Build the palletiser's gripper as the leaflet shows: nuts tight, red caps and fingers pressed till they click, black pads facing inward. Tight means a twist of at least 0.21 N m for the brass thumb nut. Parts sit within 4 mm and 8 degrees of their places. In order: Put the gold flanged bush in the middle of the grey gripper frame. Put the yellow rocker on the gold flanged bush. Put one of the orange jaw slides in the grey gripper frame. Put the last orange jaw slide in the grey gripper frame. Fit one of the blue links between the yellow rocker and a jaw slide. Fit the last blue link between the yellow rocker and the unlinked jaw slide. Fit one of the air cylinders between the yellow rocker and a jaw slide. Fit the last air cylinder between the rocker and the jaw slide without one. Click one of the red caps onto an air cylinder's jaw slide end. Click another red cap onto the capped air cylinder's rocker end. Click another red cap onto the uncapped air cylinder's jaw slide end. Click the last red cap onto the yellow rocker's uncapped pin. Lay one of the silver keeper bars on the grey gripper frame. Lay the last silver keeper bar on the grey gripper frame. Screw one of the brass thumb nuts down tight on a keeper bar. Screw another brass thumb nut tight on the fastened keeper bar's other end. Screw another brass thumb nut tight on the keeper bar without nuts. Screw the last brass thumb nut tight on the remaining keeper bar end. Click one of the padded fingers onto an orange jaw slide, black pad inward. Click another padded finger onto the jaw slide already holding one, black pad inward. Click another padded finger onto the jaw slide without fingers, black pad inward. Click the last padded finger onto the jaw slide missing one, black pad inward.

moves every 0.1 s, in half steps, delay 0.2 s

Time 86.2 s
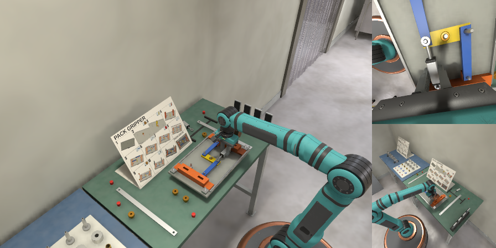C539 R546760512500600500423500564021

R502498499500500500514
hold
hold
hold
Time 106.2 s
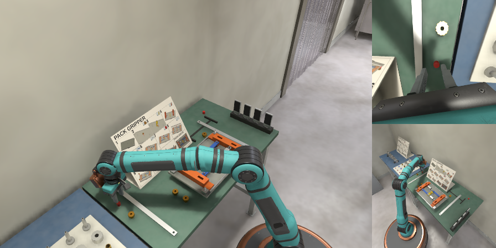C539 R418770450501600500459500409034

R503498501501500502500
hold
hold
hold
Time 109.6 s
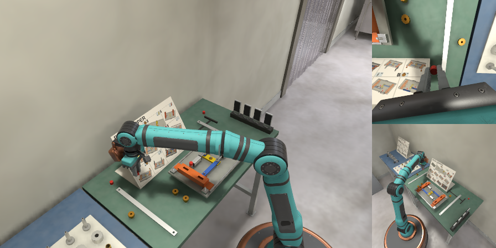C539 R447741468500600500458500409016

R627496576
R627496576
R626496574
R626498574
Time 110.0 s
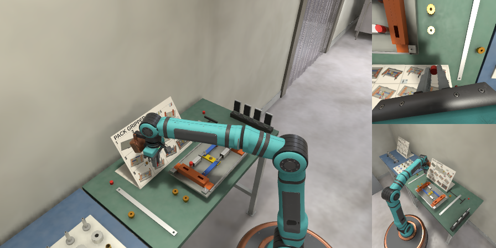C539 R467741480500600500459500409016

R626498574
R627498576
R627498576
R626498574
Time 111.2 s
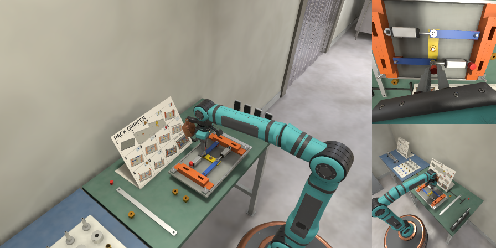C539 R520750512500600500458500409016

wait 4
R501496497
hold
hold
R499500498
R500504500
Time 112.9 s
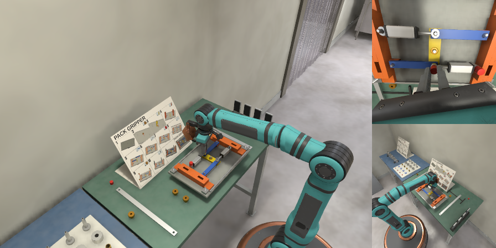C539 R520755512500600500458500409016

R504500498
R503490497
R503488497
hold
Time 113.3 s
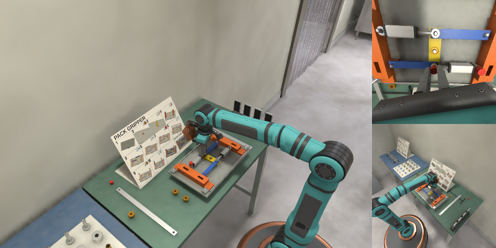C539 R520755512500600500458500409016

hold
hold
hold
R502494499500500500512
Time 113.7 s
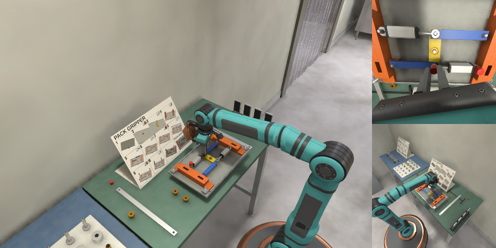C539 R520755512500600500459500409016

hold
hold
hold
R500494500
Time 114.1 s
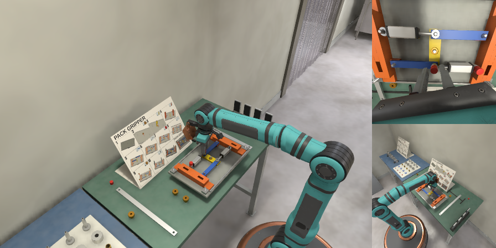C539 R520754512500600500459500409028

R501474506
R502454519500502500500
R504452557500504500500
R506464596500508500500
R506488627500510500500
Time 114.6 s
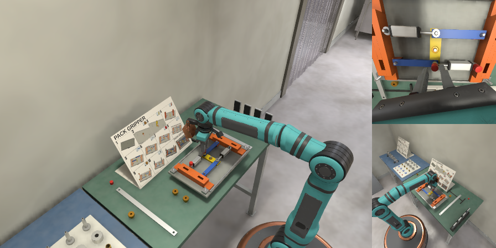C539 R520750514500600500458500409028

R507506639500510500500
R508516641500510500500
R509522639500508500503
R509524640502508499500
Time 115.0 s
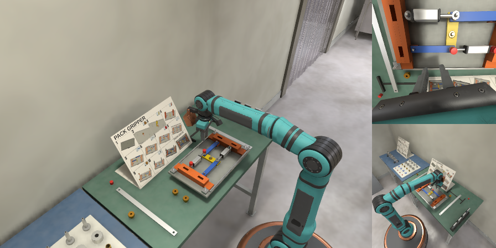C539 R520748534500600500453500412028

R507524640502508499500
R506526641502510499500
R507526639502510499500
R507526640502510499500
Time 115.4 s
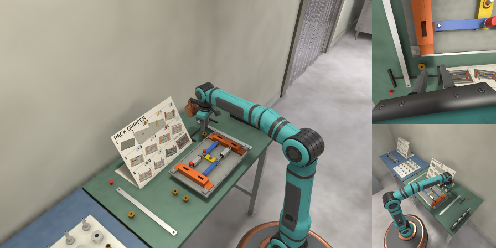C539 R522752561500600499448499414031

R507524639503508501500
R506524639503508501500
R508526639503508501503
R507526638500510500500
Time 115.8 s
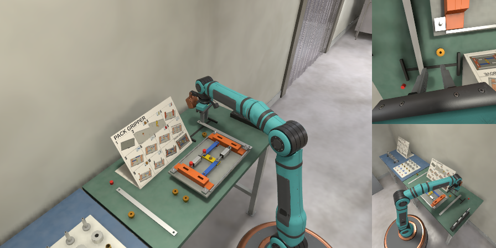C539 R523756582500600499444500417031

R507528639500510500500
R506532636500510500500
R507538630502508499500
R506544606502506499500
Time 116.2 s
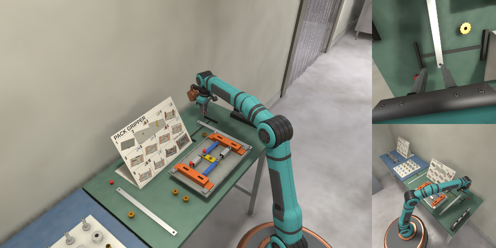C539 R524761606500600499440499420034

R505548580502506499500
R502536544
R502520519503502500500
hold
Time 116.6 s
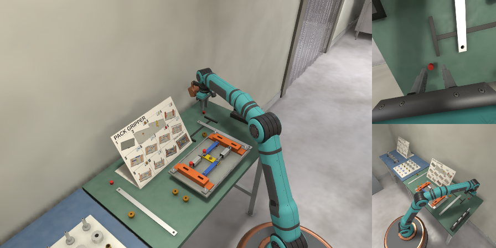C539 R524769624500600499437499423034

hold
hold
R499498498
hold
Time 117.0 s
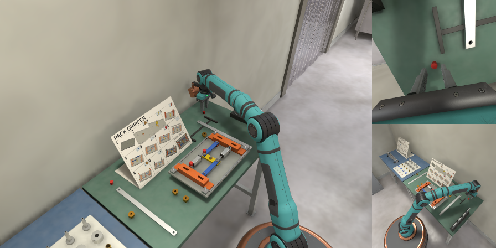C539 R525771625500600500436500423034

hold
hold
hold
hold
R499496496
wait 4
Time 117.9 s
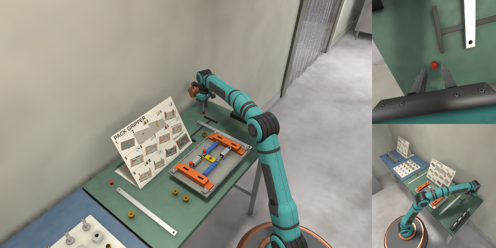C539 R524771625500600500436500423034

R500514497
R499532498
R499542498
R499536498
R500520497
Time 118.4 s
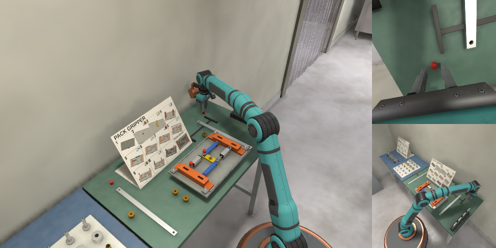C539 R524774625500600500436500423034

hold
hold
hold
R502498499500500500493
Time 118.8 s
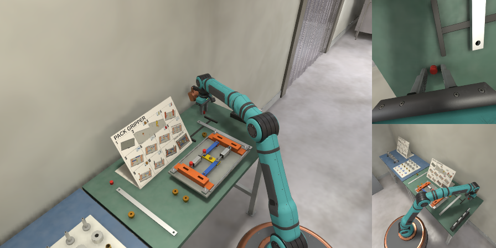C539 R524778625500600500436500423034

hold
hold
R500496497
R500496497500500500480
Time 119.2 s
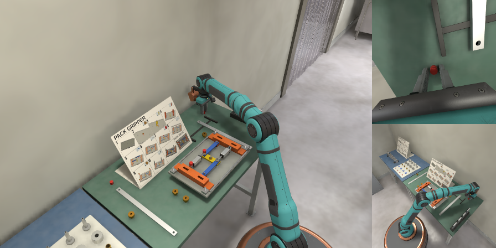C539 R524778625500600500436500423027

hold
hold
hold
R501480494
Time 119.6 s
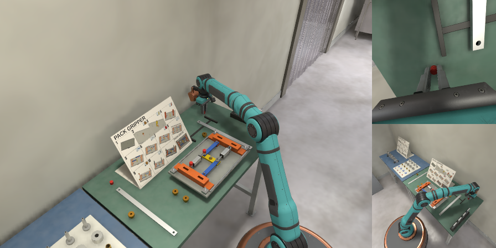C539 R524778625500600500436500423016

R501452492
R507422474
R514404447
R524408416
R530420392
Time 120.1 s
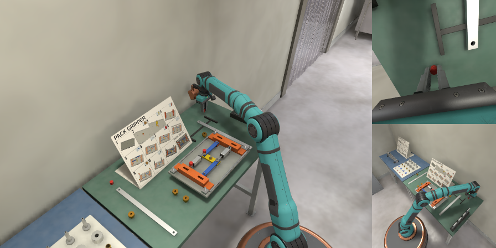C539 R525771623500600500436500423017

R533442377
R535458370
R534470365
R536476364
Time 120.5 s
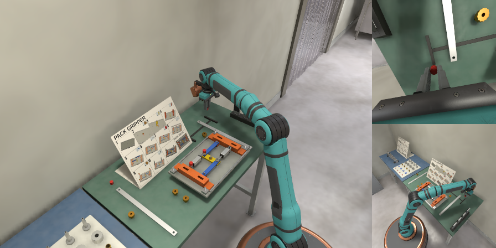C539 R530758606500600500436500423017

R537478363
R537480363
R537480363
R537480363
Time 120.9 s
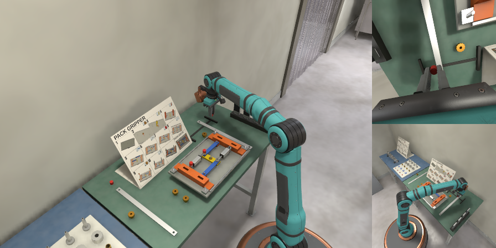C539 R536755583500600500436500423016

R537480363
R539480364
R537482363
R537482363
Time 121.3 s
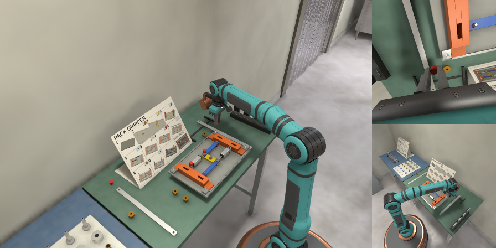C539 R542752561500600500436500423016

R537482363
R537484363
R535492375
R530504395
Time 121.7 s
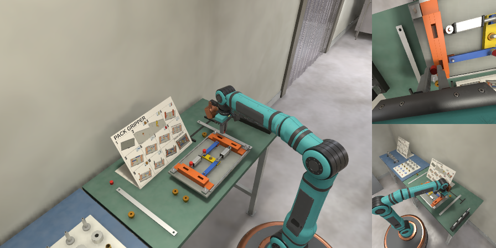C539 R548749538500600500436500423016

R521510425
R513510459
R506506482
hold
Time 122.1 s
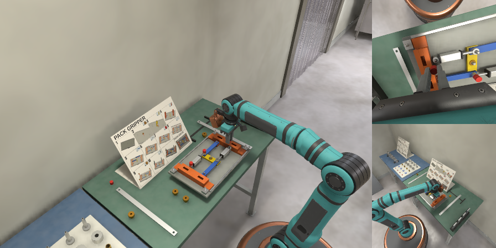C539 R552750522500600500436500423016

hold
hold
hold
hold
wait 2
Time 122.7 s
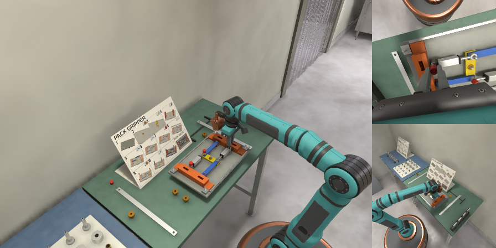C539 R553751520500600500436500423016

hold
R501502502
R501506502
R501512502
R502516499
R502518499
R500520497
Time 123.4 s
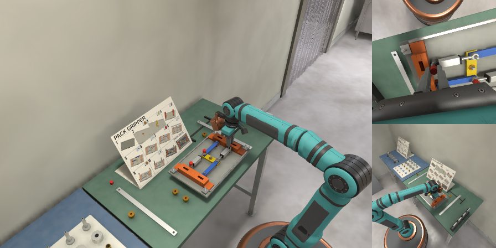C539 R553753521500600500436500423016

R500522497
R502520499
R502516499
R502512499
